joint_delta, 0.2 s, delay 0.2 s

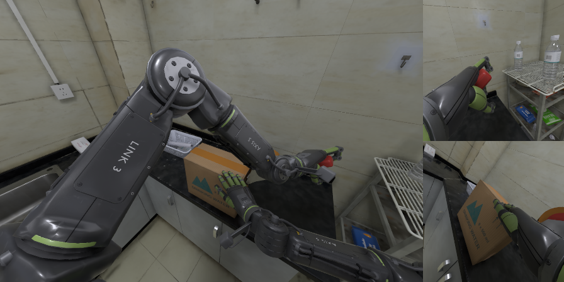R joints 63 23 -90 120 5 -59 70, 424 95 966, 35 31 -89, 66 59 46, 29, tips 55 104 74, 26 141 100, 4 154 101, -17 145 96, -40 124 84. L joints 126 -3 -138 99 -10 -35 -172, 521 -182 1125, 20 -70 -69, -84 24 -49, 21, tips -4 -24 122, 33 -79 74, 5 -40 67, -9 -36 65, -19 -34 65. Torso joints 466. Base. Head 23 34. Camera 105 29 1455, 77 33 -55, 39 -92 0

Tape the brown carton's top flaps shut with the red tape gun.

R507494494489530503491485t500501501i500503496m504490511r502493508l501496506 L500482477497499507485497t499495499i501498499m499499491r498500490l500500493 B500500500
